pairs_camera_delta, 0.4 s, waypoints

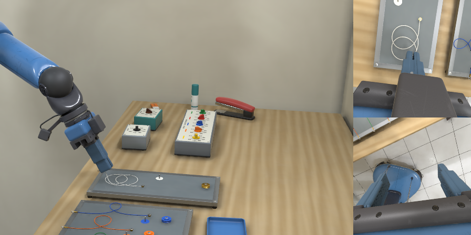R -393 72 867, 15 96 23, -35 27 -90, 94. L -169 113 1244, 47 86 20, -16 30 -94, 2. Base. Camera 561, 3 -95 -31

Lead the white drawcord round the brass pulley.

R: position x=+0 y=+0 z=+0 | L: position x=+73 y=-28 z=-33 rotation rx=-0.3 ry=-0.1 rz=-1.3 grip=-1 | base forward=+0 left=+0 turn_left=+0.0
